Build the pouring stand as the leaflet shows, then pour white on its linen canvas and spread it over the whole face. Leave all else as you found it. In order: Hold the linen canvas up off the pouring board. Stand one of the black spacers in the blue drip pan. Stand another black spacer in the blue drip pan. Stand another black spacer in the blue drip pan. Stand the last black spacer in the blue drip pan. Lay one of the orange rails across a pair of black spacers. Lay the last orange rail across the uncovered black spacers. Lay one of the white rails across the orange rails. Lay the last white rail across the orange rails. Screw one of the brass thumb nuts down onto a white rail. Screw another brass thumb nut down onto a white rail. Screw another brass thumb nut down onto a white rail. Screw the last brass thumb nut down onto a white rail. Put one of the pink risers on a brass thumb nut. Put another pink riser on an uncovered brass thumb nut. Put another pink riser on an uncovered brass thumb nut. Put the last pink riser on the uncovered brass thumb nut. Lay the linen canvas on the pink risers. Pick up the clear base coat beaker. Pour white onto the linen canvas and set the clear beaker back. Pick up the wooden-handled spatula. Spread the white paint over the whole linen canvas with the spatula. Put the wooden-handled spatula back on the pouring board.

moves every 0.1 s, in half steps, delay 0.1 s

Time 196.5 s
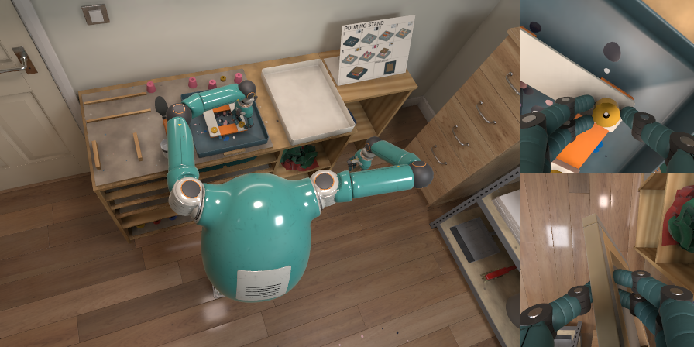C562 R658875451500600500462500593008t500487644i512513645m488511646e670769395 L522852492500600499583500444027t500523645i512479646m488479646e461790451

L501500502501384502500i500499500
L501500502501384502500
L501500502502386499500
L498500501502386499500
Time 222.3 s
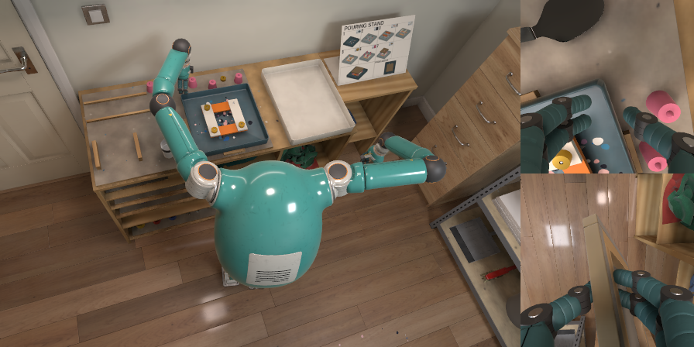C562 R676875459500600500467500595008t500487644i512513646m488511646e685769402 L458844533500600499506500600032t500525646i512476646m488476647e449785459

B531465481
B529466482
B526470484
B523474486
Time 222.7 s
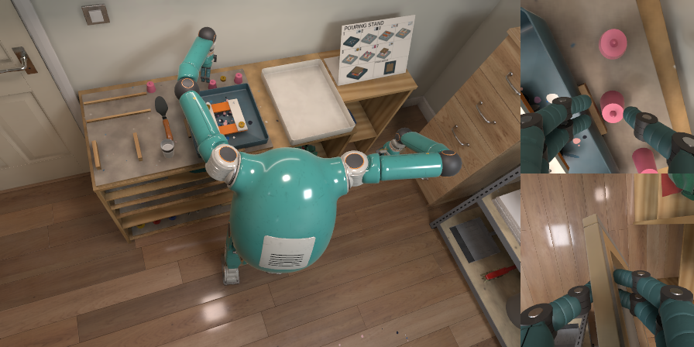C562 R695875466500600500473500596008t500487644i512513646m488511646e701769408 L482844552500600499512501599032t500525646i512476646m488476647e468785479

B519479488
B514484491
B508490495
hold
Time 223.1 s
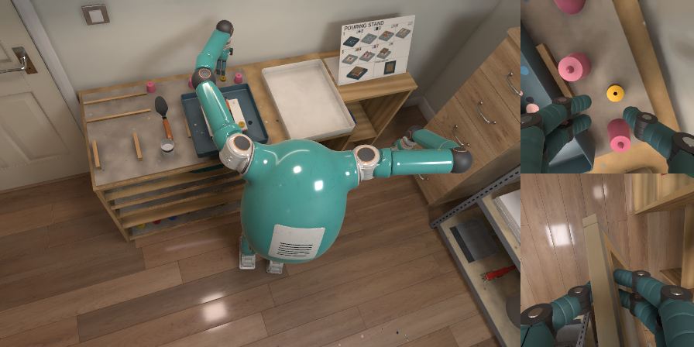C562 R708875470500600500476500597008t500487644i512513646m488511646e711769412 L498844564500600499515501599032t500525646i512476646m488476647e481785491

hold
hold
hold
hold
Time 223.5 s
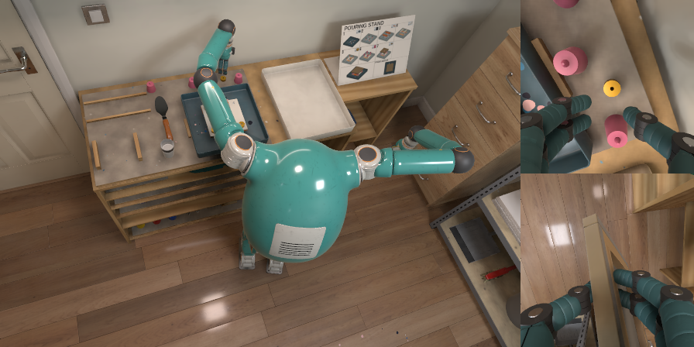C562 R708875470500600500477500597008t500487644i512513646m488511646e712769412 L499844564500600499515500599032t500525646i512476646m488476647e482785492

Ri500482492m500487494
hold
hold
hold
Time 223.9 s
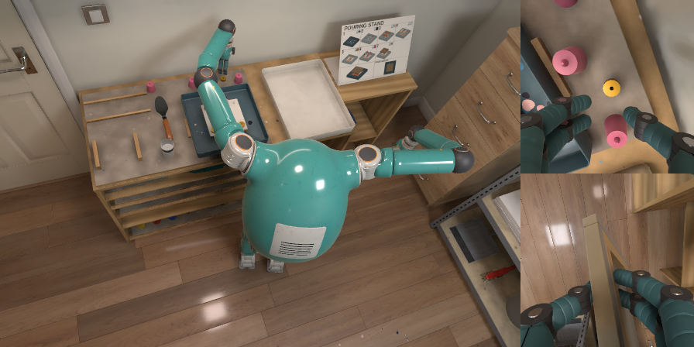C562 R709875470500600500477500597008t500487644i512513645m488511646e712769412 L499844564500600499515501599032t500525646i512476646m488476647e482785492

L500524504
L498550507
L497572510
L495578510
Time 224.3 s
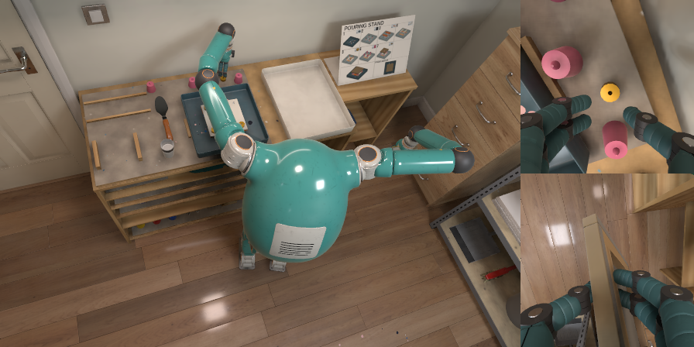C562 R709875470500600500477500597008t500487644i512513645m488511646e712769412 L499851565500600499515501599032t500525646i512476646m488476647e483788492

L498566507
L499542503
L498520501
hold
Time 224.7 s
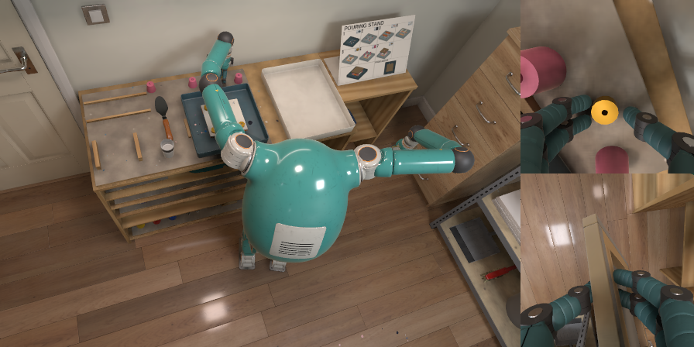C562 R709875470500600500477500597008t500487644i512513645m488511646e712769412 L498863567500600499515501599032t500525645i512476646m488476647e487795494

hold
Lm500499500
Lt500496500i500503500m500505500
Lt500495500i500504500
hold
Lt500495500i500504501m500506500
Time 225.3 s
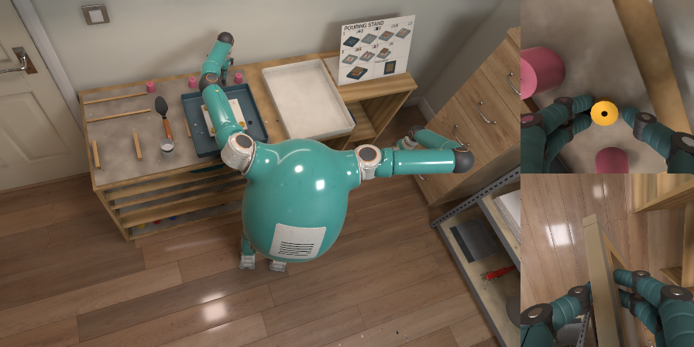C562 R709875470500600500477500597008t500487644i512513645m488511646e712769412 L498863566500600500515500599029t500523646i512478646m488476647e487795494

Lt500495500i500504501m500506500
Lt500495500i500505500m500507499
Lt500499500i500501500m500507499
Lm500508499
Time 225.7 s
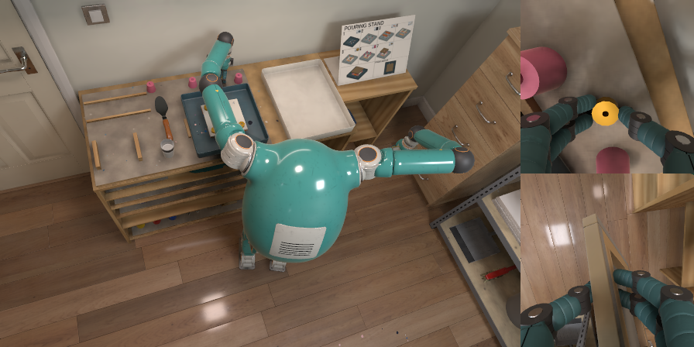C562 R709875470500600500477500597008t500487644i512513645m488511646e712769412 L498862566500600499515501599022t500519646i512481647m488478648e487795494

Lt500496499i500504499m500502499
Lt500490496i500509497m500506497
Lt500484494i500514496m500511496
Lt500483493i500514495m500512496
L499500498
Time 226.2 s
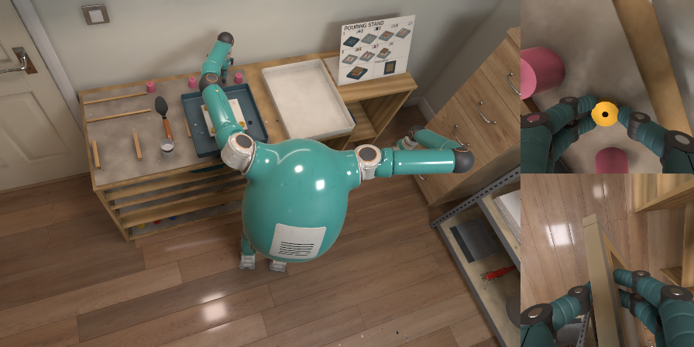C562 R709875470500600500477500597008t500487644i512513645m488511646e712769412 L498863567500600500515500599018t500518645i512482647m488482646e487795494

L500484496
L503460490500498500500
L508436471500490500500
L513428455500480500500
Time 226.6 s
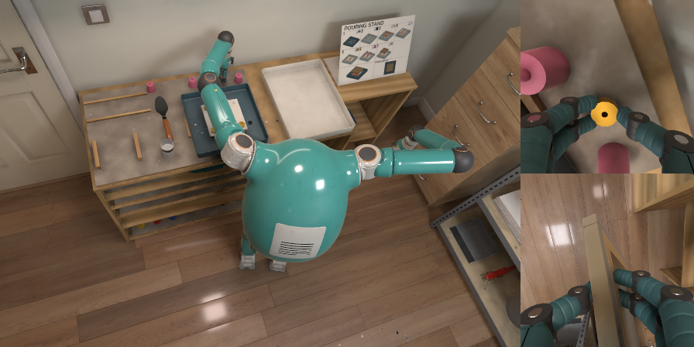C562 R709875470500600500477500597008t500487644i512513645m488511646e712769412 L499859566500600500515500599017t500517645i512482647m488482646e484793493

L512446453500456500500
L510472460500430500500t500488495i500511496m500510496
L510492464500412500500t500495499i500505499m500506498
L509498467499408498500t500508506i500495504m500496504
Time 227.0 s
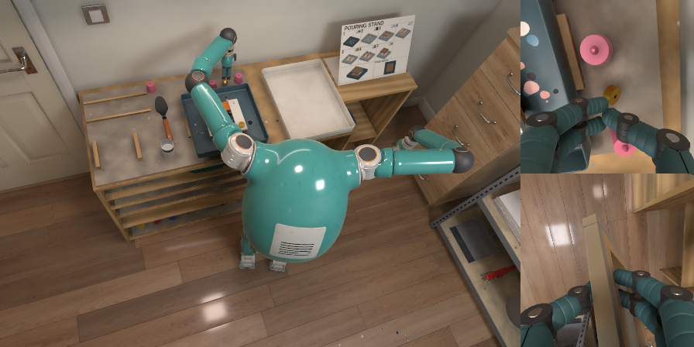C562 R709875470500600500477500597008t500487644i512513645m488511646e712769412 L501848556500600500484500599000t500503640i512494643m488492643e473786487

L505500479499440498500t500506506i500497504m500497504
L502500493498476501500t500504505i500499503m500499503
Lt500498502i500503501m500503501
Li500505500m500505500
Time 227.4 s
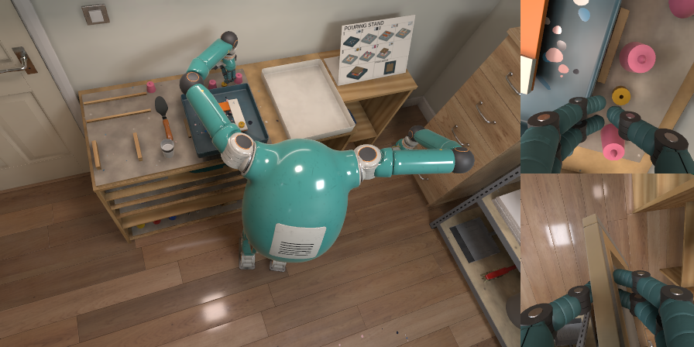C562 R709875470500600500477500597008t500487644i512513645m488511646e712769412 L502847552500600500443500582001t500509645i512491647m488490647e470785485

L500500500500500500500t500499500i500502500m500503500
L499502503500490500500t500503500i500498500m500499500
L498504505500476500500t500511500i500490500m500490500
L497506508500464500500t500517500i500484500m500484500
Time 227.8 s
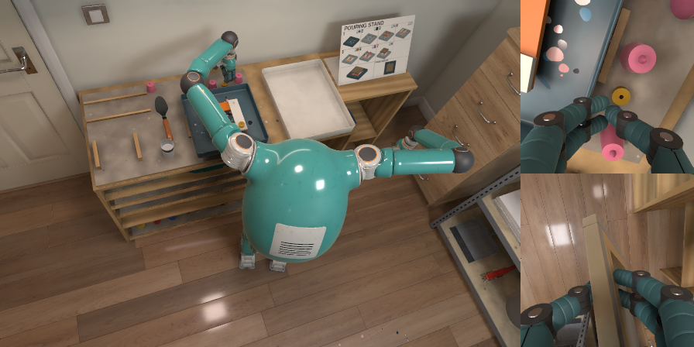C562 R709875470500600500477500597008t500487644i512513645m488511646e712769412 L502848552500600500441500580000t500507646i512494647m488494647e470785485

L495508508500456500500t500516500i500484500m500484500
L493508509500452500500
L493508511500450500500
L493508511500452500500i500498500
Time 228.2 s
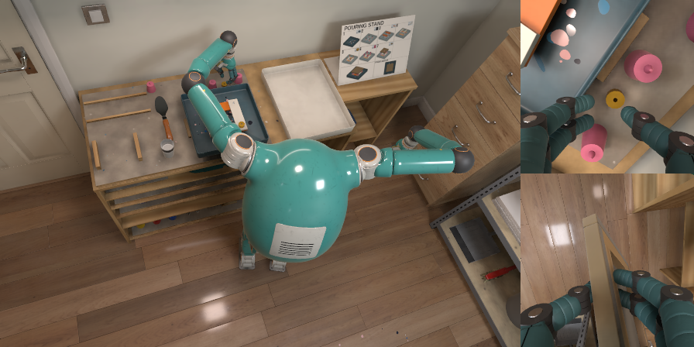C562 R709875470500600500477500597008t500487644i512513645m488511646e712769412 L501849554500600500419500559029t500524646i512477647m488478647e471786486

L493508511501452502500
L495506508501456502500
L497506508500464500500
L498504505502478499500
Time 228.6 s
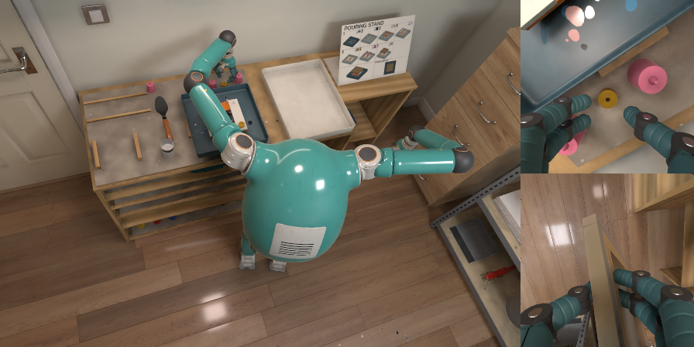C562 R709875470500600500477500597008t500487644i512513645m488511646e712769412 L500851556500600500404500527033t500526646i512476647m488476647e473787487

hold
hold
hold
L498516501
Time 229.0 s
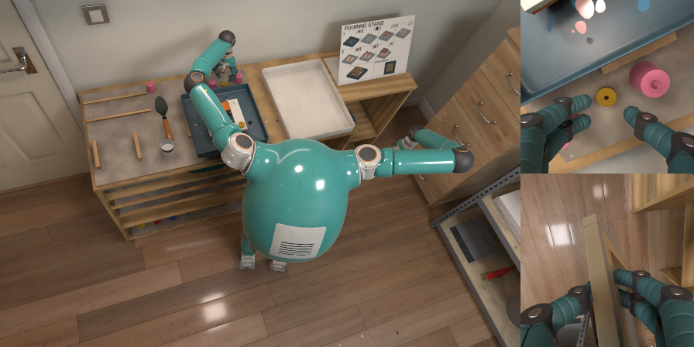C562 R709875470500600500477500597008t500487644i512513645m488511646e712769412 L500851557500600500402500518033t500526646i512476647m488475647e473787487

L498532501
L498546501
L500546500500500500500
L500540500
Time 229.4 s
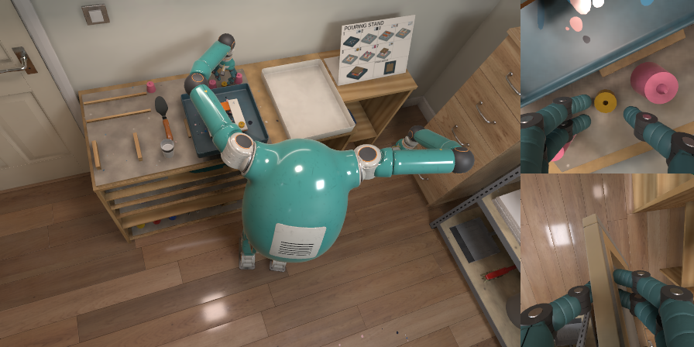C562 R709875470500600500477500597008t500487644i512513645m488511646e712769412 L499857557500600500402500518033t500526646i512476647m488475647e473790487

L500528500
L500514500
hold
hold
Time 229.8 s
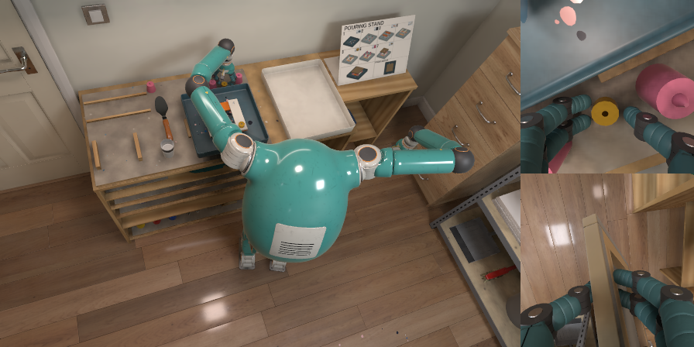C562 R709875470500600500477500597008t500487644i512513645m488511646e712769412 L500863557500600500402500518033t500526646i512476647m488476647e474793488

Lt500495500i500504500m500504500
Lt500494500i500505500m500505500
Li500505500
Lt500493499i500505500m500505500
Lt500493499i500505500m500505500
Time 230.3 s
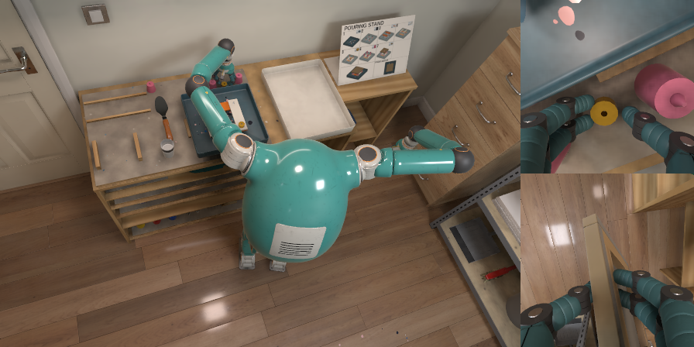C562 R709875470500600500477500597008t500487644i512513645m488511646e712769412 L499862557499600501402499518027t500524646i512479647m488479647e474793488

Lt500493499i500505500m500505500
Lt500493499i500506500m500505500
Lt500497499i500501499m500501499
Lt500491497i500505498m500505498
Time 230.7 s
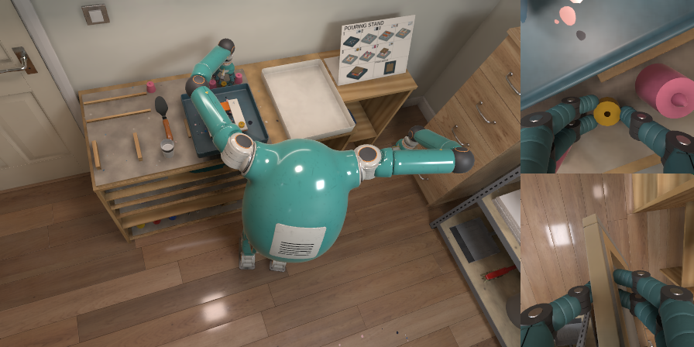C562 R709875470500600500477500597008t500487644i512513645m488511646e712769412 L499862557500600500402500518020t500521646i512483647m488483647e474793488

Lt500485494i500510496m500509496
L501502497t500482492i500513495m500513495
L503484497t500483493
L502462493
L506432481500498500500
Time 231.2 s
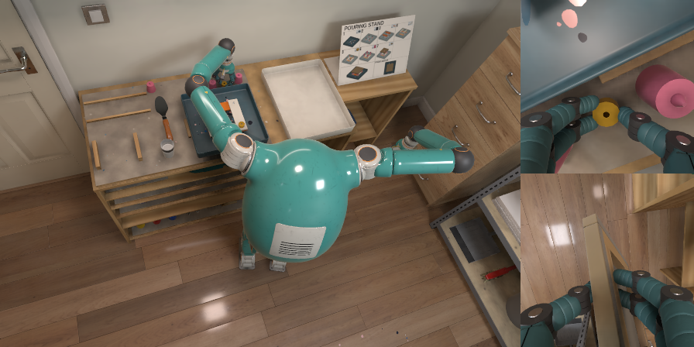C562 R709875470500600500477500597008t500487644i512513645m488511646e712770412 L500861557500600500402500518017t500518645i512484646m488484646e474792488

L513420465500492500500
L517432449500470500500
L521460436499450498500
L527484424497440499500
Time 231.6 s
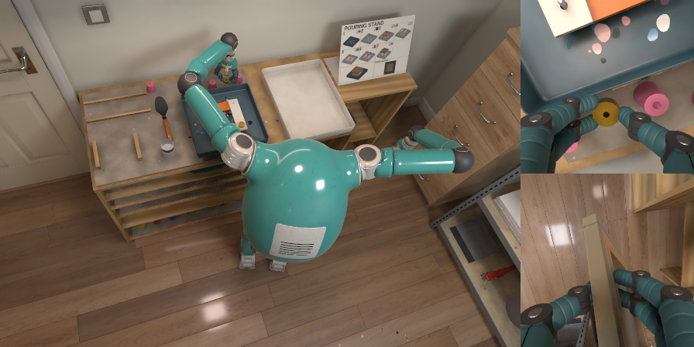C562 R709875470500600500477500597008t500487644i512513645m488511646e712769412 L502846548500600501400500503017t500518645i512484646m488484646e468784483

L527498419498440501500e464480467
L521508432500454500500e473486474
L515514456499472498500
L507512480
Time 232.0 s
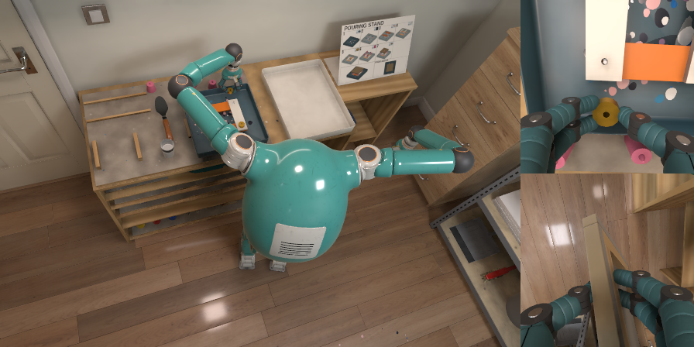C562 R709875470500600500477500597008t500487644i512513645m488511646e712770412 L507846533500600501406500467017t500518645i512484646m488484646e460781476

hold
hold
hold
L507500485
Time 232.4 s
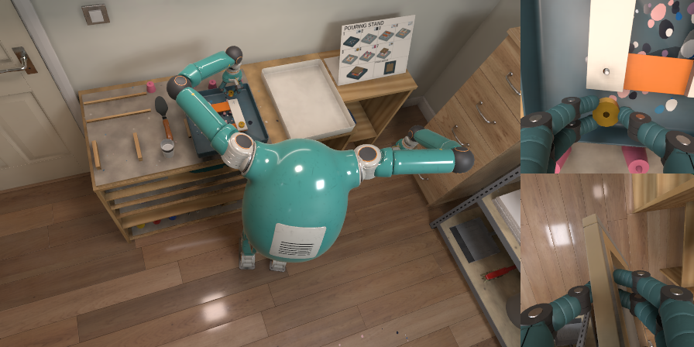C562 R709875470500600500477500597008t500487644i512513645m488511646e712769412 L508848532500600500407500464017t500518645i512484646m488484646e459781475

L513502472
L516504462
L516504462
L511504472
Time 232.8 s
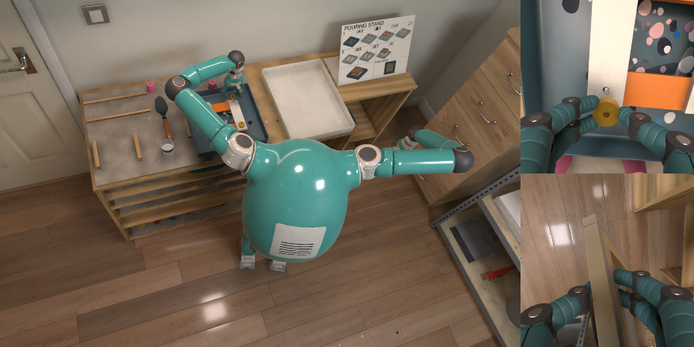C562 R709875470500600500477500597008t500487644i512513645m488511646e712769412 L511848525500600500407500464017t500518645i512484646m488484646e458780474

L506508487
L502512495
L501516497
hold
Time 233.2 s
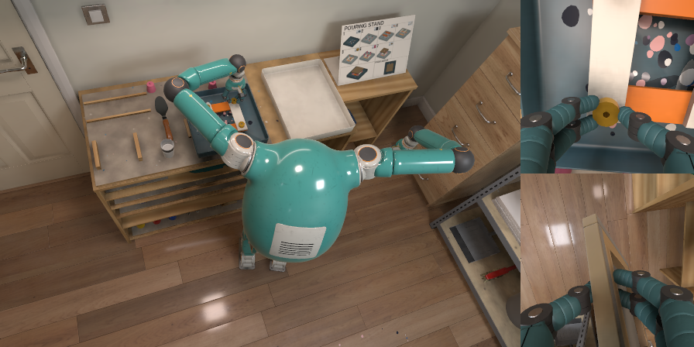C562 R709875470500600500477500597008t500487644i512513645m488511646e712769412 L512850523500600500407500464017t500518645i512484646m488484646e457781473

hold
hold
L500504500500506500500
L500508500500518500500
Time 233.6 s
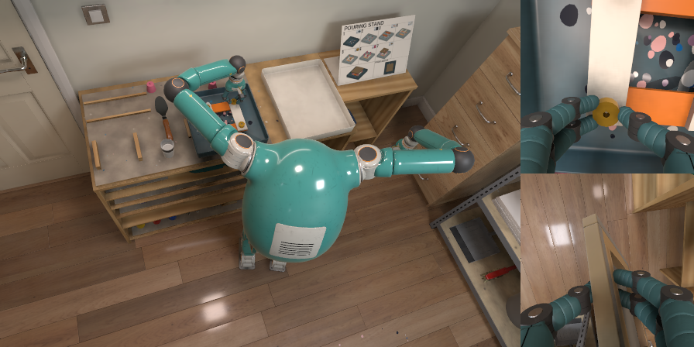C562 R709875470500600500477500597008t500487644i512513645m488511646e712769412 L512851523500600500406500465017t500518645i512484646m488484646e457781473

L500506500500538500500
L500502500500558500500
L500500500500582500500
L500500500500604500500e503498503
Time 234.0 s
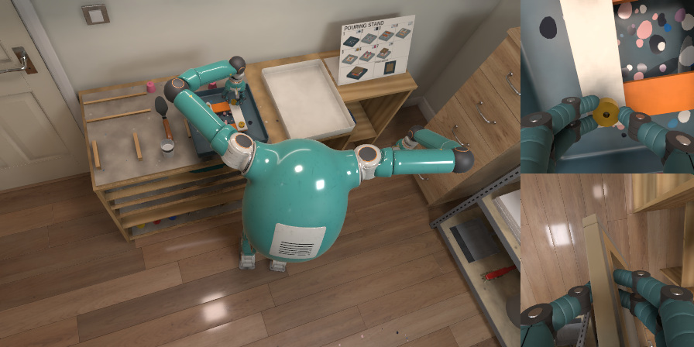C562 R709875470500600500477500597008t500487644i512513645m488511646e712769412 L512852523500600500400500497017t500519645i512484646m488484646e457782473

L500500500500612500500
L500500500500612500500
L500500500500614500500
L500500500500612500500e500498500
